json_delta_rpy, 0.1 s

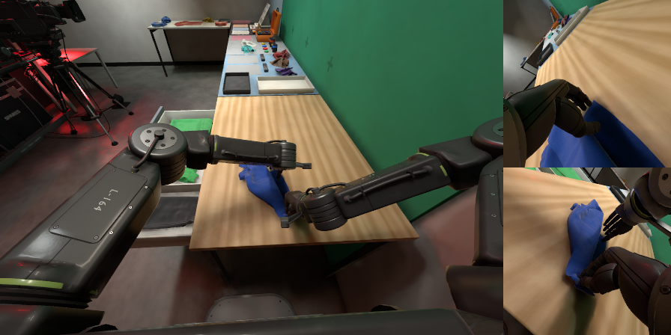R 375 -140 178, -6 -1 -100, 99 13 -6, 0, tips 14 38 104, 19 43 106, 3 39 106, -10 38 102, -23 40 92. L 549 -126 178, 0 0 -100, -100 5 0, 30, tips 13 -18 104, 17 -61 105, 3 -61 105, -10 -61 102, -23 -63 91. Base. Head -3 48. Camera 133 -6 673, 67 -3 -74, -5 -100 0

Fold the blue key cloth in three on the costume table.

{"right": {"grip": 0.01}, "left": {"position": {"x": -0.3, "y": -0.4, "z": -4.1}}}
